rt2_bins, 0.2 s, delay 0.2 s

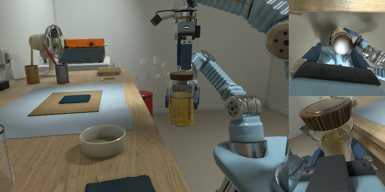R 399 -31 2, 37 86 -34, 92 -40 0, 86. L 402 -6 140, 0 0 -100, -17 -99 0, 94. Camera 620 673 221, -13 -96 -25, -99 14 -2

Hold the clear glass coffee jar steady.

0 128 128 128 128 128 128 49 128 126 127 128 128 126 0
